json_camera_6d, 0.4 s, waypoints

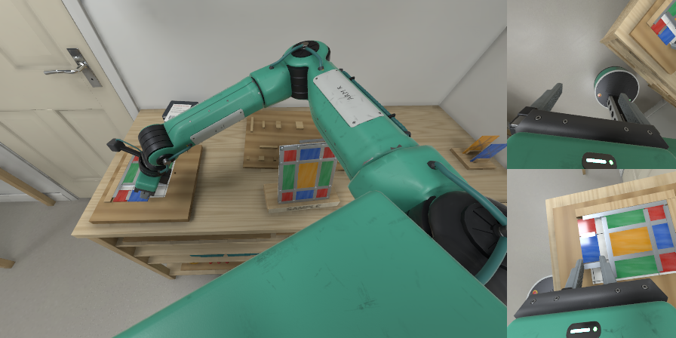R -316 60 573, -51 54 67, -3 -79 62, 31. L -509 147 231, 0 62 79, 88 -37 29, 110. Base. Head -28 52. Camera 548, 0 -62 -79
{"right": {"position": [-0.316, 0.060, 0.573], "rotation": [-0.861, -0.293, -0.416, -0.030, -0.787, 0.616], "gripper": 0.031}, "left": {"position": [-0.509, 0.147, 0.231], "rotation": [-0.470, -0.694, 0.546, 0.883, -0.369, 0.290], "gripper": 0.110}, "base": [0.000, 0.000, 0.000], "head": [-0.489, 0.904]}

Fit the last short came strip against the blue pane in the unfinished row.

{"right": {"position": [-0.316, 0.069, 0.583], "rotation": [-0.861, -0.293, -0.416, -0.030, -0.787, 0.616], "gripper": 0.021}, "left": {"position": [-0.509, 0.147, 0.231], "rotation": [-0.470, -0.695, 0.545, 0.883, -0.369, 0.291], "gripper": 0.110}, "base": [0.000, 0.000, 0.000], "head": [-0.489, 0.904]}
